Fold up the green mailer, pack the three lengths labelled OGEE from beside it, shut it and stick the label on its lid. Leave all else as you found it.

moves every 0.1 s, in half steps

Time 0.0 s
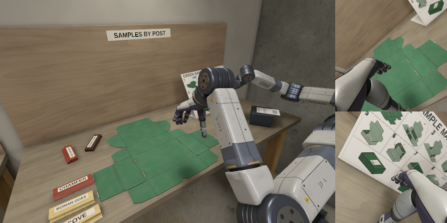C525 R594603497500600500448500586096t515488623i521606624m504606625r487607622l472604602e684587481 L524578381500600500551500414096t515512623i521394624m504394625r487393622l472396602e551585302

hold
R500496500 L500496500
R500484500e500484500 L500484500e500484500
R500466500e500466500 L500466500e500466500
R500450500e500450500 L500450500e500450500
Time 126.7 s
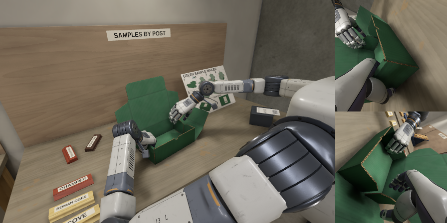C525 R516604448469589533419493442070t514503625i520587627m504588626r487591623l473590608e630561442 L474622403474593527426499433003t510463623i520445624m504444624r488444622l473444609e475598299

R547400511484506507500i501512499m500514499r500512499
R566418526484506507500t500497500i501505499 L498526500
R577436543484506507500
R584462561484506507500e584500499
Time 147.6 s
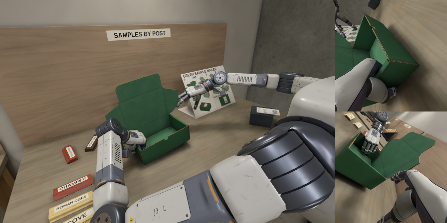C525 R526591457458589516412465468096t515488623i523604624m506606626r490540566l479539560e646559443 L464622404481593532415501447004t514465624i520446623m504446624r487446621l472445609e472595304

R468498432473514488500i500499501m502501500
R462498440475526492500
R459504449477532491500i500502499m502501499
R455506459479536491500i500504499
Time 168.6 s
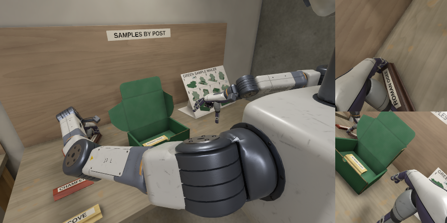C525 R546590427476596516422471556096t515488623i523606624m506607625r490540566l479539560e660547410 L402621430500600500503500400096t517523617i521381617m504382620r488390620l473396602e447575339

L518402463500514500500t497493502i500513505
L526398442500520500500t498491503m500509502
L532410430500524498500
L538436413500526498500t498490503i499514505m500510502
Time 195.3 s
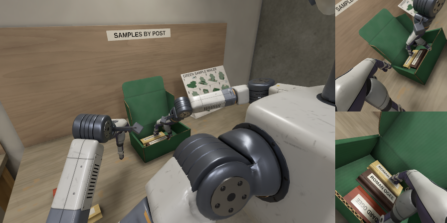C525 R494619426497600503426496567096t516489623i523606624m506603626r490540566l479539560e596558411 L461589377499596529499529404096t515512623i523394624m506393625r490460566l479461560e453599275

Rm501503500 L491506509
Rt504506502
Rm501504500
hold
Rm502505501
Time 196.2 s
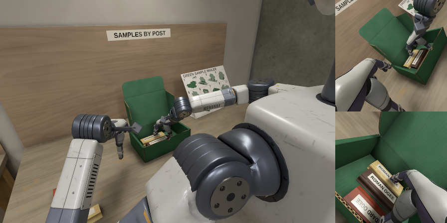C525 R494619426498600502426497568096t515488623i523606624m507609625r490540566l479539560e596558411 L460589378499596529499529404096t515512623i523394624m506393625r490460566l479461560e453599276

hold
Rm500499501
Rm500497501
hold
Rm499495501
Rm499495502
Rt504506501m499494502
Rm499493502
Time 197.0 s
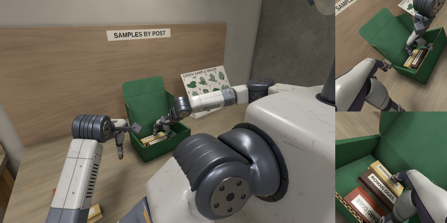C525 R494619426498600502426497567096t515487622i523606624m507611625r490540566l479539560e595558411 L460589378499596529499529404096t515512623i523394624m506393625r490460566l479461560e453599276

Rt504505501m500492502
Rm500491502
Rm500490502
Rt504504500m500489502
hold
Rt506504501m499488503
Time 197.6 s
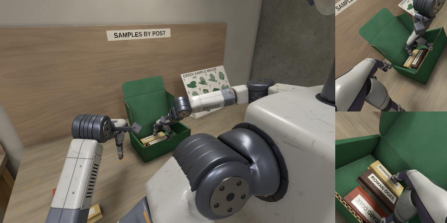C525 R494619426498600502426497567096t515487622i523606624m507610624r490540566l479539560e595558411 L460589378499596529499529404096t515512623i523394624m506393625r490460566l479461560e453599276

Rt503505501m499487503
hold
Rt505506501m499486502
Rm500486502
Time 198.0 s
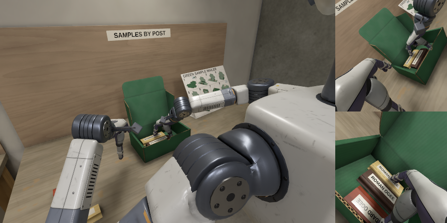C525 R494619426498600502426497567096t515487622i523606624m506607625r490540566l479539560e595558411 L460589378499596529499529404096t515512623i523394624m506393625r490460566l479461560e453599276

Rt504505501
hold
hold
hold
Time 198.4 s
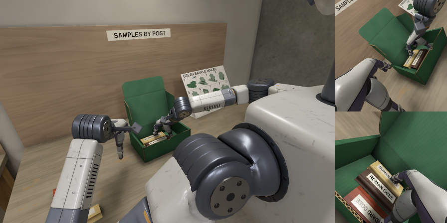C525 R494619426497600502426496567096t515487622i523606624m506605625r490540566l479539560e596558411 L460589378499596529499529404096t515512623i523394624m506393625r490460566l479461560e453599276

hold
hold
Rm500491503
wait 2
Rm500492502
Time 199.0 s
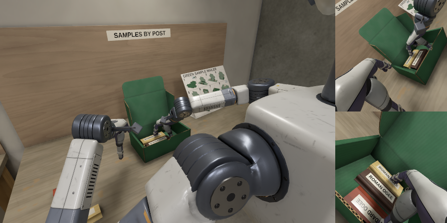C525 R494619426497600503426496567096t515487622i523606624m506605626r490540566l479539560e596558411 L460589378499596529499529404096t515512623i523394624m506393625r490460566l479461560e453599276

hold
hold
hold
Rm500493501
hold
hold
Rm500494502
hold
hold
hold
Rm500494502
hold
hold
Rm500495501
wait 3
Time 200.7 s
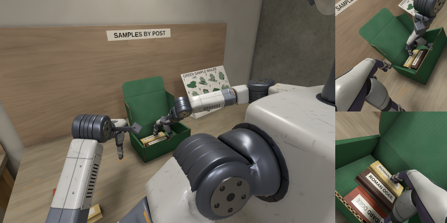C525 R494619426497600502426496567096t515488622i523606624m506606625r490540566l479539560e596558411 L460589378499596529499529404096t515512623i523394624m506393625r490460566l479461560e453599276

Rm500496502
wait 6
Rm500496501
hold
Rm500497501
Rm500497502
hold
hold
hold
hold
Rm500497501
hold
hold
Rm500498501
hold
hold
hold
R502506498t501522503i500488501m500487500e504492502 L485508519498508500500t500483501i500515501m501513500
R506478494500504500500t500521503m500488500 L474512534496516500500
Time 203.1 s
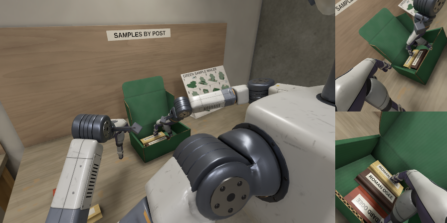C525 R494619426498600502426497567096t515490622i523602625m506605625r490540566l479539560e596557411 L460589378500596529498529404095t515507624i523399625m506397626r490460566l479461560e453599276

R505438492502504502500t500519502i500488500m500487500 L459518553492528503500t500486501i500512500m500511500
R507402492504506504500t499510500i500489500m500488500 L452518559492534503500t500487500i500511500m500512500
R511380489504506504500t500507500i500488500m500488500 L448518563490538505500t500486500i500512500m500512500
R513382491504506504500t500506500i500488500m500488500e518434505 L448518565492538505500t500487500i500512500m500512500
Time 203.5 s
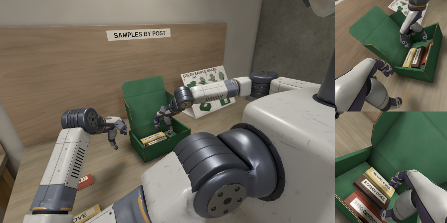C525 R496604424496600504429495570059t515511624i523585625m506586625r490540566l479539560e598549413 L452593389504597523478523405056t515487624i523417625m507414626r490460566l479461560e444590284

R512384497504506504500t500507500i500488500m500488500e516430501 L446520568492538505500t500496500i500511500m500512500e471468584
R510384501504506504500t500499500i501500500m500496500e516430499 L446522570492538505500t500498500i500505500m500507500e484490601
R512386503504506504500t500507499i500497499m500497499r500501499l500501499e512438495 L448522567490538505500t500498500i500503500m500506500
R512380501504506504500t500503500i500496500m500496500r500501500l500501500e514438493 L448520567490540505500t500497500
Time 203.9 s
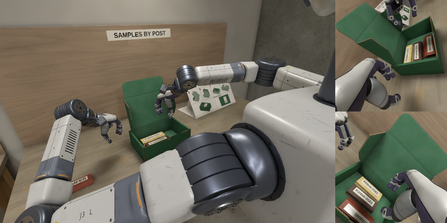C525 R498581424494600507432490572046t515516624i524577625m506577625r490540566l479539559e601536413 L442597401506599516454517413040t515481624i523426625m506425626r490460566l479461560e441586302

R512382501504506504500t500504500i500495500e511442491 L448520567490540505500t501494499i500505499m500504499r500500499l500500499
R510382503504504504500t500504500i500498500m500498500e511444489 L450520567492538505500t501500500i500501500m500501500l501500500
R503388514504506504500t501517497i499493499m500493498r500500498l500500498e503448486 L456516557492532505500t500501500
R494394528504506506500t500504500i500498500m500498500r500499500l500499500e491452483 L467512544494524504500t500501500
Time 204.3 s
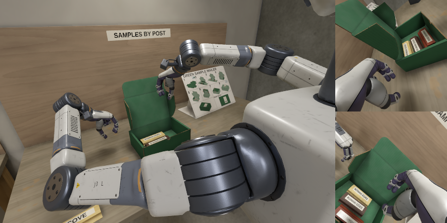C525 R500559425492599511434486574031t515525624i523571625m506571624r490541566l478540559e603525410 L433601414507599508433511426035t515479624i523429625m506428625r490460566l479461559e443582325

R473410550504506506500t500496501i500501501m500501501e471464478 L479506523496514504500
R456430569504506504500r500500501e452476473 L493504508
R443446582504506504500i500502500e438474464
R441452586504506504500e427478457
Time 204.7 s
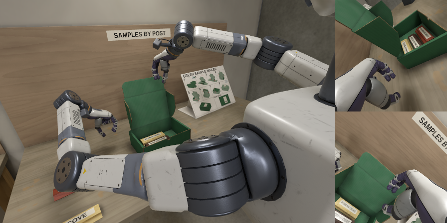C525 R493544437490599513438483577035t515522625i523572626m506572625r490540566l478539559e595519406 L431601417506600506429508430035t515478624i523428625m506428626r490460566l479461559e445579332

R443466586506504506500e419494457 L498502500
R447480582504504504500
R452500571506502506500
R462518559511500511500
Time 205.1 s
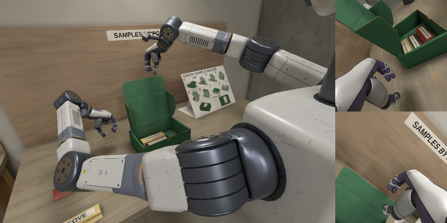C525 R483539453488598515440480578036t515521625i523572625m506572625r490540566l478539559e578520396 L430601417505600506429508430035t515478624i523428625m506428626r490460566l479461559e445579332

R475526540513500511500
R489518523
hold
R498500500500500502500
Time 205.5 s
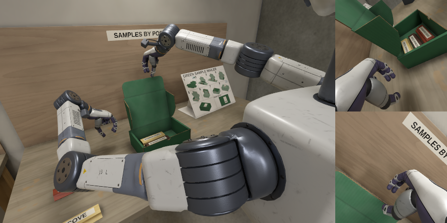C525 R480543458483596521441473576036t515521625i523572625m506572625r490540566l478539559e576524396 L430601417505600506429508430035t515478624i523428625m506428626r490460566l479461559e445579332

hold
hold
hold
R502500500 L502500500
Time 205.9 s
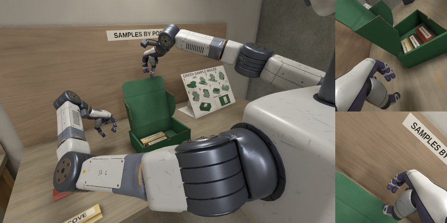C525 R480543458482596520441473576036t515521625i523572625m506572625r490540566l478539559e576524396 L430601417506600506429508430035t515478624i523428625m506428626r490460566l479461559e444579332

R504500498 L504498496
L504498496
hold
L502498500
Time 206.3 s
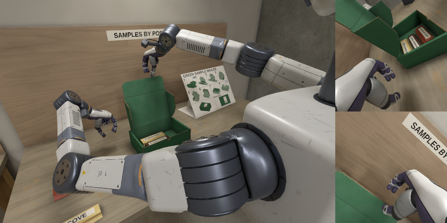C525 R480543458482596521441473576036t515521625i523572625m506572625r490540566l478539559e577524397 L431601416506600506429508430035t515478624i523428625m506428626r490460566l479461559e444579331

hold
hold
R504520496498500496500t500507500i500495500m500495500
R505540492496500494500
R505556490493500492500t500506500i500495500m500495500
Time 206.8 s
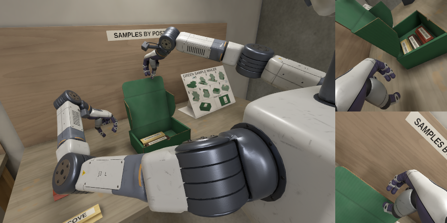C525 R481547457485597519441476577026t515527625i523568625m506568625r490540566l478539559e578525398 L431601416506600506429508430035t515478624i523428625m506428626r490460566l479461559e444579331

R505552492493502492500t500506500i500495500m500495500
R504534494i500495500m500495500
R502514496t500505500i500495500m500495500
Rt500505500i500495500m500495500
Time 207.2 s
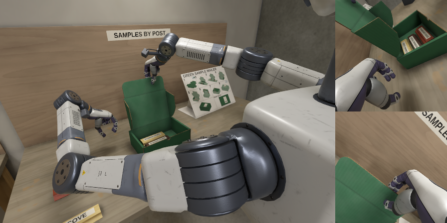C525 R481553456487598517441479578014t516533625i523562625m506562626r490540566l478539559e578527399 L431601416506600506429508430035t515478624i523428625m506428626r490460566l479461559e444579331

Rt499505500i500495500m500495500
R500500500t499506500i500495500m500494500
Rt500506500i500495500m500494500
Rt500506500i500494500m500494500
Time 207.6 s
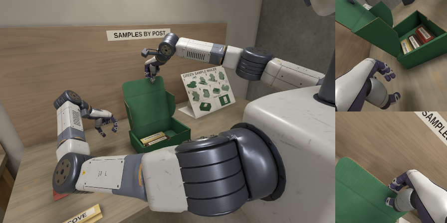C525 R481553456487598517441479578002t515539625i524557626m506555626r490540566l478539559e578527399 L431601416506600506429508430035t515478624i523428625m506428626r490460566l479461559e444579331

R500500500502500502500t500503499i500498499m500499499
R506500494508500507500t501514495i499494497m500495497r500500499l501501499e531492520
R509500487519500515500t503525489i498490495m499490494r500500497l501501497
R517500481527500520500t504531485i497485494m499486492
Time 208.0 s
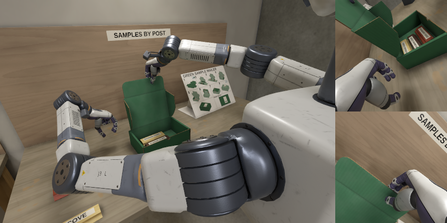C525 R482553454482595524442470576000t515541624i524556625m507554625r490540564l479540557e584526402 L431601416506600506429508430035t515478624i523428625m506428626r490460566l479461559e444579331

R518504475530500524500r500500497l500500497
R520506473532498526500r500500497e567518538
R518512471534498528500r500500497l500500498
R518518473536498528500m496486492r500500497l501501498
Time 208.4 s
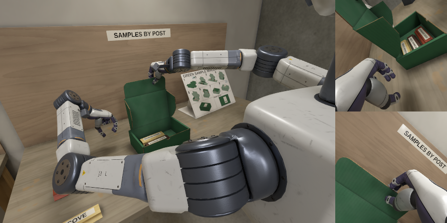C525 R485553450467583544449445566000t516542624i525556626m509554625r490540560l479540555e597528409 L431601416506600506429508430035t515478624i523428625m506428626r490460566l479461559e444579331

R516524473536500528500
R516530473534500528500i495484493r500501497l500501498
R514536475534500528500
R513542479534500526500
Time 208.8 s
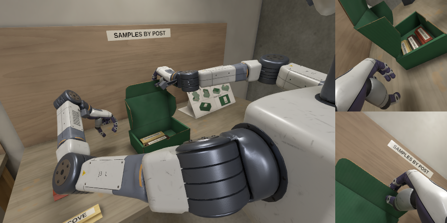C525 R489555445453563561462423551000t515543624i523556626m510555625r491541557l479541552e603536413 L431601416506600506429508430035t515478624i523428625m506428626r490460566l479461559e444579331

R511548483536500526500t504526487m495484491r499501499l500501499e507566510
R509550485534500526500e502566506
R507554488534500528500e492568503
R503554492534500528500m495483491r500501499l500500499 L498502502
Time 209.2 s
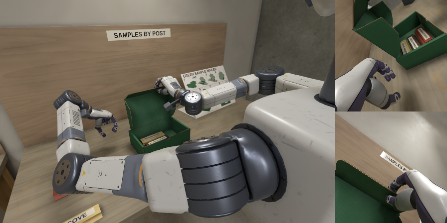C525 R491561441444539573477408531000t515543624i523556625m510555625r490542557l478542552e604547414 L431601416506600506429508430035t515478624i523428625m506428626r490460566l479461559e444579331

R502556496536500526500
R498554500534500526500
R498552502534500526500
R496546504530500524500e465556480
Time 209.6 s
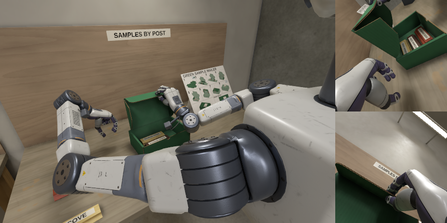C525 R491568441439511579494401508000t514543624i522555625m508555625r490542556l478542551e600560413 L431601416505600506429508430035t515478624i523428625m506428626r490460566l479461559e444579331

R498538502523502519500e471540482
R513524479513502509500i498486494r500501500e492520493
R533512448e518510505
R551508421e531506510
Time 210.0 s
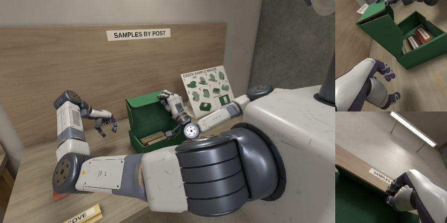C525 R495570435439499579501400500000t514542624i523554625m507555625r490543556l478542551e599565411 L431601416506600506429508430035t515478624i523428625m506428626r490460566l479461559e444579331

R558514410e537512510
R556524412e538536504
R549530423t506528486i498487494e536558496
R531524452e526550494
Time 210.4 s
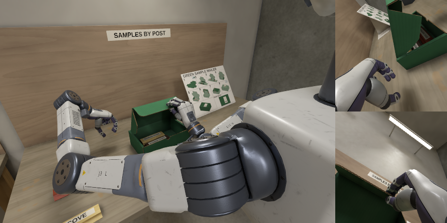C525 R505573419439500579500400500000t514541624i523554625m507554625r490543556l478542551e606570412 L431601416506600506429508430035t515478624i523428625m506428626r490460566l479461559e444579331

R513512481
Rt506529486i498489495m498485492
R498502502500500500500
Rm500486493
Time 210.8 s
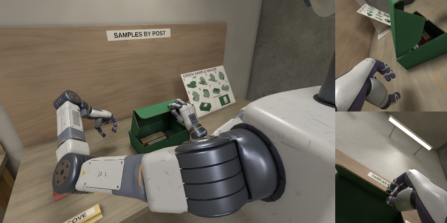C525 R506574417439500579500400500000t514541624i523553624m501554625r490543556l478542551e607573412 L431601416506600506429508430035t515478624i523428625m506428626r490460566l479461559e444579331

Rm504488494
R498498504498500498500t503515494i499494498m501494497 Lt500496500i500505500m500506500
R494490506494500494500t498500500i500499500m495499500
R493482508492500493500t498497500i499502500m495501500 Lt500496500i500505500m500506500
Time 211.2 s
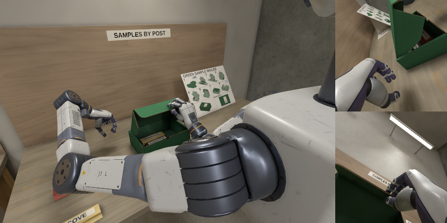C525 R505573418439503579498400502000t515540625i524555625m503555625r490543556l478542551e608573412 L431601416506600506429508430027t515475624i523433625m506433626r490460566l479461559e444579331

R493480510490500493500t499496500i500503500m497503500 Lt500497500i500505500m500506500
R498474504485502489500t500488499i500510500m498511499r500499502l500499501 Lt500497500i500505500m500506500
R509462489477502481500t500477500i500525500m498525500r500500504l501497503 Lt500497501i500505500m500506500
R513454479470500476500t501469500i500532499m502533499r500499504l501498505e517456513 Lt499496501i500505500m500506500
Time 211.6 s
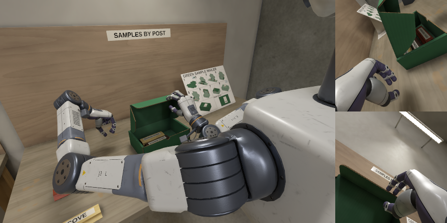C525 R505568418441518579489402514037t514522625i523574626m500574626r490543559l478539553e610569413 L431601416506600506429508430017t516472625i523439626m506440626r490460566l479461559e444579331

R511450477466500474500t501465500i499540498m503535500r500497504 Lt499496500i500505500m500506500
R503450486466502474500t501478500i500524499m504522499r500498504l500500502 Lt500493500i500506500m500506500
R496452494468502474500t500487499i500509500m504510500r500499505l500500502 Lt500493500i500506500m500506500
R488452501468502476500t500495499e486450503 Lt500494500i500506500
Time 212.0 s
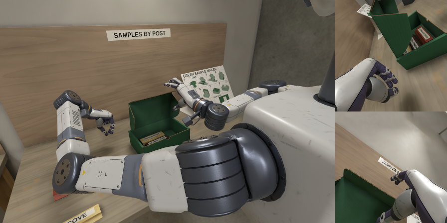C525 R506559415446544572474410535095t515493625i523604625m505602625r490540565l478539557e611561415 L431601416506600506429508430002t515464625i524446626m506448626r490460566l479461559e444579331

R482452505466502476500l500500502 Lt500494499i500505499m500503499
R480454507466504474500 Lt500494499
R479460511466504474500l500500502 Lt501493498i499504499m499504498
R475468514466504474500 Lt502484494i498507497m499508496r500500498l500500498
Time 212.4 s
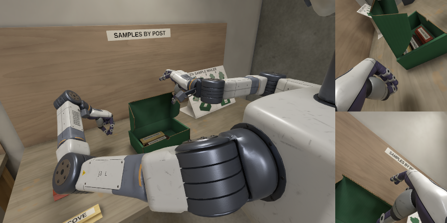C525 R503552417457566561462425554096t515491624i523603625m506602625r490540566l478539559e606552415 L431601416506600506429508430000t515459624i523450625m506450625r490460566l479461559e444579331

R473476516466502476500l501500501e469460492 Lt502482492i498509496m499509495r500500497l500500497e500500502
R471484518466502476500 Lt501492497i499504498m500504498r500500497l501500497
R469490520466504476500 Lt500499500i500501500m500501500r500500497l501500497
R467498522466504476500 Lm499500500r500500497
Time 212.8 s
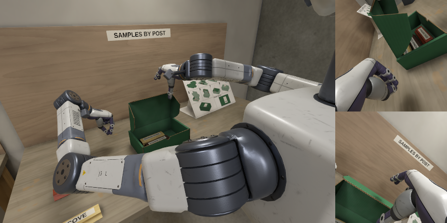C525 R498550420469584544453446570096t515491624i523603625m506602625r490540566l479539559e600545413 L431601416506600506429508430000t515459624i524450625m506451625r491460562l480461555e444579331

R465504524466504476500e459474483 Li500501500l500499498
R464508526466504476500e463462480 Lm500500499r499499499l499499499
R464510526466504476500e462450476 Lt500497499i499502499m501501499
R467510524469504480500e462448474
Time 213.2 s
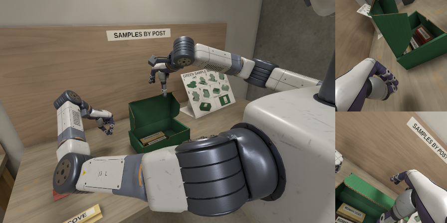C525 R491552424485596524448471580096t515491624i523603625m506602625r490540566l479539559e591538409 L431601416506600506429508430000t515459624i524450625m506450625r490460560l478460554e444579331

R473508520475502484500e468454476 Lr500499500
R481504513483502489500e479466481 Ll501500501
hold
hold
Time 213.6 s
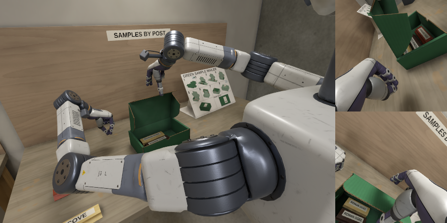C525 R488553426491599514447483583096t515491624i523603625m506602625r490540566l479539559e587531406 L431601416506600506429508430000t515459624i524450625m506450625r490459560l479460555e444579331

hold
hold
hold
Rr500500501
Rt500499500i499501500m500501500r500499514l501498505
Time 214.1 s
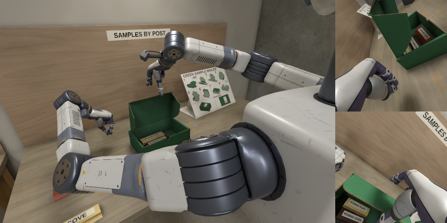C525 R488553426491598515447483583096t515491624i523603625m506602625r490540567l479539560e587531406 L431601416506600506429508430000t515459624i524450625m506450625r490459560l479460555e444579331

Rt500497499i498503499m499503500r498511539l500500526
Rt500497499m498504500r496545552l497524545
Rr497560538l492559537
Rr500548514l491562514
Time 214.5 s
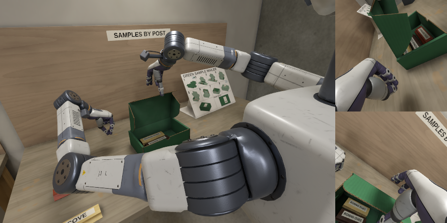C525 R488553426491598515447483583096t515488623i521605624m504606625r487589623l474579609e587531406 L431601416506600506429508430000t515459624i524450625m506450625r490459560l479460555e444579331

Rr501525500l496538496
Rr500512498l500514494
R500502500t500506501i500495501m500495500r500499499l501499500
R498516502r500497499e502494500
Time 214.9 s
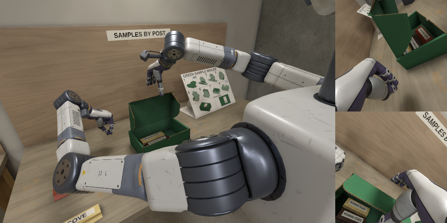C525 R488553426491598515447483583096t515492624i521602625m504603625r488602622l473599605e587531406 L431601416506600506429508430000t515459624i524450625m506450625r490459560l479460555e444579331

R496536504498500498500i500496501m500495500r500496500e508496501
R496560506496500498500t500505501i500498500m500499500e506490502
R498574504494500498500t500501500m500498500e508504505
R509572485e515514511
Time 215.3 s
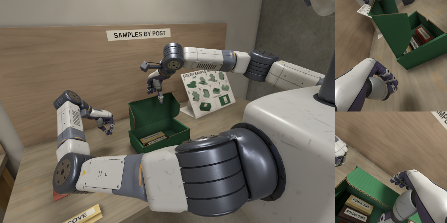C525 R488565426492599512447485583089t515496624i521599626m504600625r487600622l473596606e588530406 L431601416506600506429508430000t515459624i524450625m506450625r490459560l479460555e444579331

R524562464t500498500 L502502504
R537550446504498502500 L509508517
R544548437510498505500 L520518537
R546554433515500509500e529532518 L536526560
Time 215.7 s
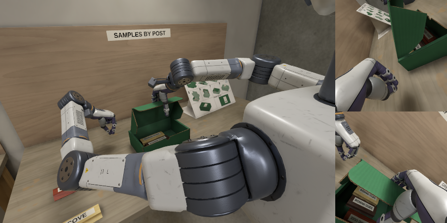C525 R494574416489598516447480582091t515494624i521600625m504600625r487600622l473596606e593534409 L433603420506600506429509430000t515459624i524450625m506450625r490459560l479460555e446579333

R542558437515500511500 L553532573
R535556448515500509500 L571530574
R526544464512500507500 L584524565
R515528477i499499501m500498500 L592520558
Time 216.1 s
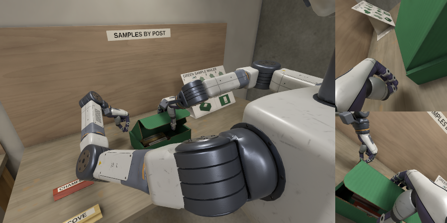C525 R500584407483595526448469580092t515494625i521600625m504601625r487600622l473596606e596540412 L447608433506600506429508430000t515459624i524450625m506450625r490459560l479460555e452582342

Ri499498501 L592518556
L594518554
L591518548
L582512527
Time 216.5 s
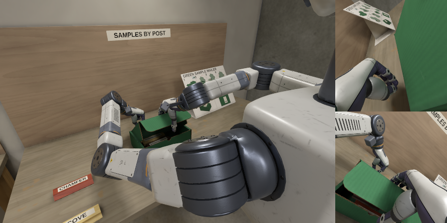C525 R500584407483595526449469580091t515494625i521600626m504600625r487600622l473596606e596541412 L465612443505600506429508430000t515459624i524450625m506450625r490459560l479460555e458586349

Ri500498500m499498501 L564506504
L540502493
R500500500500500500500i500498500
Ri500498500m500498500
